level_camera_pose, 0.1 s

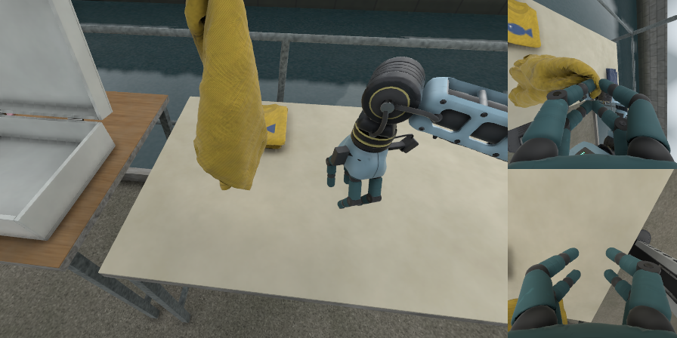R 184 391 284, 0 100 0, 19 0 -98, 36, tips 19 -26 131, 19 26 131, -19 26 131, -19 -26 131. L -58 31 376, 77 59 25, 64 -75 -17, 0, tips 19 15 129, 19 -1 130, -19 -5 131, -19 4 132. Base. Head 6 49. Camera 589, 0 75 66, 100 0 0
R546598321500600500519500402036t500500500i500500500m500500500r500500500 L485508344577559525564425483000t500500500i500500500m500500500r500500500 B500500500 E500500

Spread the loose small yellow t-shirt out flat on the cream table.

R546598321500600500519499402036r500500501 L488498346582551528556420480000t500480491i500528479m500532477r500468477
